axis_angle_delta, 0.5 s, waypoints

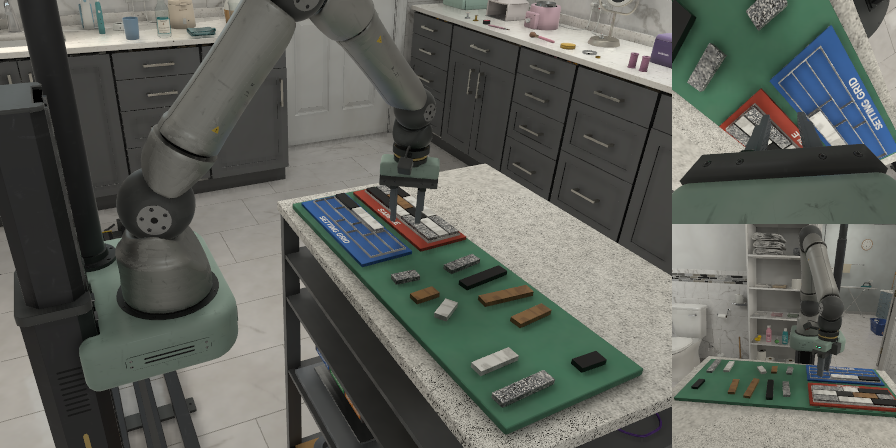R 521 40 73, 0 0 -100, -84 55 0, 38. Base. Camera -64 -863 643, 38 79 -49, 91 -42 2

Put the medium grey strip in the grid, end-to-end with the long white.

position: 4.2 -9.8 -0.5; rotation: 0.01 0.00 -1.00 32.9
base: 0.0 0.0 0.0
